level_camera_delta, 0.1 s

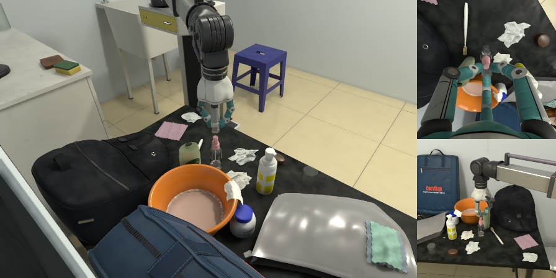R 5 434 578, 0 100 0, 84 0 -55, 15, tips 0 -15 146, 14 8 146, -13 8 146. Camera 1343, -2 64 77, 100 3 0

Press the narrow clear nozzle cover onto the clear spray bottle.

R497499490500499500485t500515492i483489489m519490489
